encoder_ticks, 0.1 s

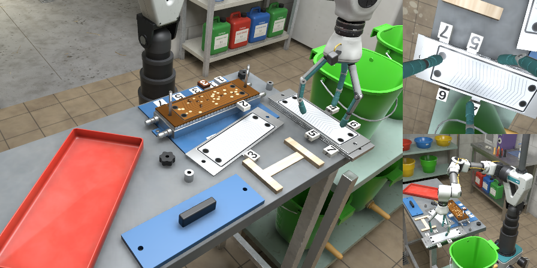R joints 110 17 -105 78 101 -83 -101, 715 -53 62, 8 -4 -100, -93 36 -9, 100, tips 0 -56 199, 49 28 199, -49 29 199. Torso joints 284. Base. Camera 988 -840 587, -51 58 -63, 72 69 7
3300,2247,858,2932,3192,1106,900,100,0,-56,199,49,28,199,-49,29,199,284,0,0,2048

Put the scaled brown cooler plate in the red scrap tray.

3356,2349,837,3096,3215,1101,1138,100,0,-55,200,49,29,199,-49,28,199,285,0,0,2048
